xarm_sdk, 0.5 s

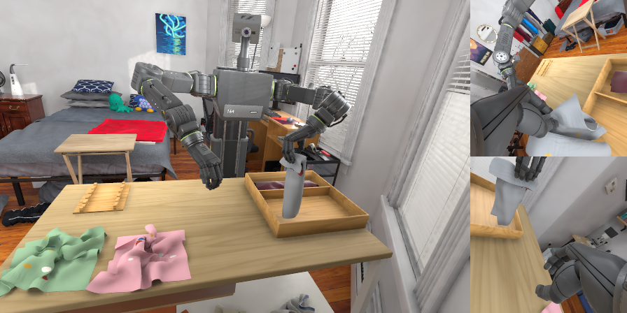R 630 -238 173, 5 5 -100, 77 64 7, 28, tips 13 19 104, 18 60 105, 3 60 105, -11 60 102, -23 62 92. L 608 24 231, 13 -5 -99, 33 94 0, 0, tips 15 -33 104, 17 -46 106, 5 -44 105, -11 -39 102, -23 -40 92. Base. Camera 1227 -345 499, -89 26 -37, 25 96 8
right.set_servo_cartesian([629.7, -237.9, 172.6, 176.2, -0.2, 129.9])
right.set_gripper_position(295)
right.move_thumb(12.8, 19.0, 104.3)
right.move_index(17.6, 59.6, 105.0)
right.move_middle(3.5, 59.5, 105.0)
right.move_ring(-10.7, 60.3, 102.1)
right.move_little(-23.3, 61.6, 92.0)
left.set_servo_cartesian([607.6, 23.9, 230.6, -179.9, 7.8, 160.7])
left.set_gripper_position(0)
left.move_thumb(14.7, -32.7, 104.1)
left.move_index(17.5, -45.5, 106.4)
left.move_middle(4.6, -43.5, 105.2)
left.move_ring(-10.9, -38.5, 102.2)
left.move_little(-23.1, -39.6, 92.1)
base.move(0.0, 0.0, 0.0)

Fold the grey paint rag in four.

right.set_servo_cartesian([629.3, -237.7, 172.3, 176.2, -0.2, 129.9])
right.set_gripper_position(296)
right.move_thumb(12.3, 18.8, 104.0)
right.move_index(17.6, 59.4, 105.0)
right.move_middle(3.4, 58.9, 104.5)
right.move_little(-23.2, 61.5, 92.0)
left.set_servo_cartesian([606.6, 29.1, 208.7, -180.5, 7.7, 156.1])
left.move_thumb(19.3, -70.9, 78.9)
left.move_index(15.5, -18.5, 92.1)
left.move_middle(4.1, -31.9, 98.6)
left.move_ring(-10.8, -38.8, 102.1)
left.move_little(-23.1, -40.1, 92.1)
base.move(0.2, 0.1, 0.0)
